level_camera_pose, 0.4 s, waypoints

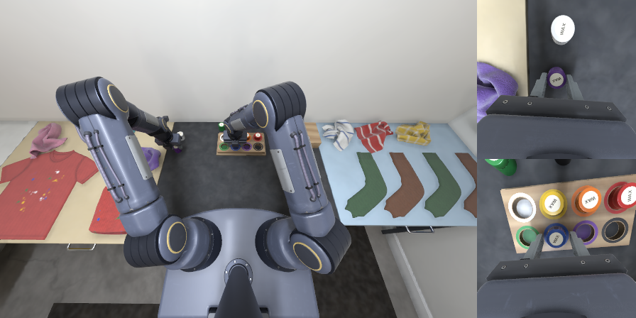R -15 702 491, 0 98 21, 100 0 -1, 53. L -336 714 484, 0 98 21, 100 0 -1, 37. Base. Head 0 60. Camera 1552, 0 87 50, 100 0 0
R496676373500598521600500499053 L416679371500598521600500499037 B500500500 E500500

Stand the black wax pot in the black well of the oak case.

R497668374500598521600500499053 L416679371500598521600500499033
